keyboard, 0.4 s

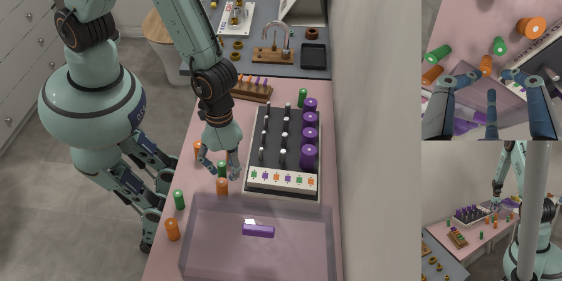R -9 713 557, 5 99 -15, 100 -5 1, 40, tips 0 -29 147, 25 14 146, -24 14 147. Base. Camera 814, -5 74 67, 100 7 0

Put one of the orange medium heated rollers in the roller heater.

> a10 f4 s8
